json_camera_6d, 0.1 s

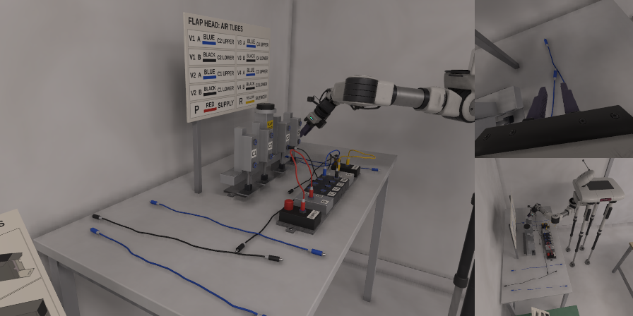R 299 -112 1506, -48 64 60, 64 -22 74, 28. Base. Camera 1300, 1 -96 -28
{"arm": {"position": [0.299, -0.112, 1.506], "rotation": [-0.604, -0.735, 0.309, 0.639, -0.216, 0.738], "gripper": 0.028}, "base": [0.000, 0.000, 0.000]}

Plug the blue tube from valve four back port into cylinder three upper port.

{"arm": {"position": [0.276, -0.084, 1.524], "rotation": [-0.530, -0.789, 0.310, 0.698, -0.198, 0.689], "gripper": 0.028}, "base": [0.000, 0.000, 0.000]}
